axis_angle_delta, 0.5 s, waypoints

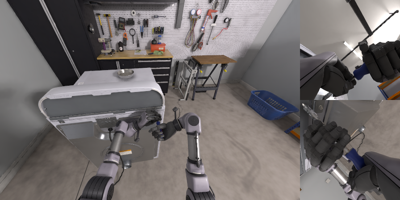R 544 2 915, -25 95 20, 7 23 -97, 0, tips 20 63 107, 21 40 65, 5 39 68, -11 34 61, -27 36 55. L 637 -62 903, 17 -98 -2, -1 2 -100, 0, tips 11 -44 123, 20 -45 124, 5 -50 125, -10 -43 119, -29 -54 110. Base. Head 0 40. Camera 242 -2 1385, 76 0 -65, 0 -100 0

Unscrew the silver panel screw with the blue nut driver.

right position: 0.6 0.2 0.2; rotation: -0.16 -0.81 0.56 4.2; gripper: 1.6; thumb: -1.3 -5.4 1.6; index: 0.0 0.3 -0.3; middle: 0.0 0.0 -0.9; ring: 0.0 0.5 0.1; little: -0.1 0.3 -0.2
left position: 0.5 1.0 0.6; rotation: 0.62 -0.50 0.60 0.6; gripper: 0.1; thumb: 1.1 -3.9 -2.4; index: -0.2 2.1 -1.2; middle: 0.0 1.1 -0.6; ring: 0.0 0.2 0.0; little: 0.0 0.4 -0.1
base: 0.0 0.0 0.0
